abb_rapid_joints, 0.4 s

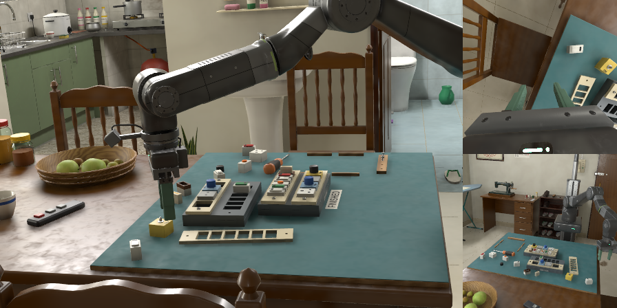R joints -27 75 28 0 77 5, 751 280 151, 0 0 -100, 37 -93 0, 56. Torso joints 526. Base. Camera 382 1423 573, 20 -94 -26, -98 -19 -7
MoveAbsJ [-26.8,75.1,27.9,0.0,77.1,4.9], vmax, fine, tool0;
g_MoveTo 55.8;
Set_torso [525.7];
Set_base [0.0,0.0,0.0];

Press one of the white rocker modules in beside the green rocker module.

MoveAbsJ [-27.0,75.0,28.1,-0.1,77.0,5.0], vmax, fine, tool0;
Set_base [78.0,-58.4,-0.1];
